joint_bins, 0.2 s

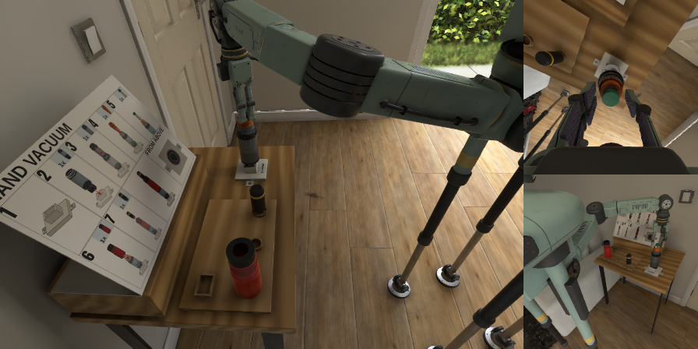R joints -4 109 90 80 71 93 92, 681 -352 228, 0 1 -100, 20 -98 -1, 48. Torso joints 607. Base. Camera 742 353 618, -10 -74 -67, -98 20 -8

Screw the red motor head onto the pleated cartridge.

128 128 128 128 128 128 128 102 128 128 128 128
